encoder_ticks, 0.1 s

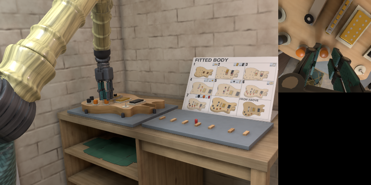R joints 135 3 32 90 -31 -54 35, 785 25 983, 1 0 -100, 10 -99 0, 29. Torso joints 571. Camera -277 -815 1257, 84 51 -20, 50 -86 -6
3584,2084,2417,3072,1700,1429,2450,29,571

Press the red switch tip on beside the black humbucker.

3600,2111,2412,3085,1695,1419,2419,26,571
